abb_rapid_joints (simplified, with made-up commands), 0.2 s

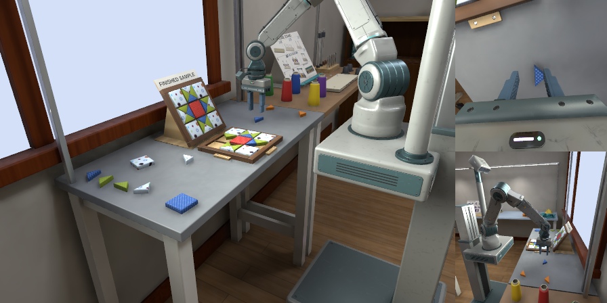R joints 38 37 45 114 -36 45 -56, 517 -18 905, 0 1 -100, 100 -9 0, 43. Torso joints 516. Base. Camera -170 1061 1300, 56 -72 -41, -80 -60 -4
MoveAbsJ [37.8,36.5,45.2,114.0,-36.2,44.7,-56.0], v10, fine, tool0;
g_MoveTo 43.0;
Set_torso [515.9];
Set_base [0.0,0.0,0.0];

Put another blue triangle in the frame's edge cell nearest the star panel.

MoveAbsJ [38.6,39.1,43.2,111.0,-37.3,44.9,-57.8], v200, fine, tool0;
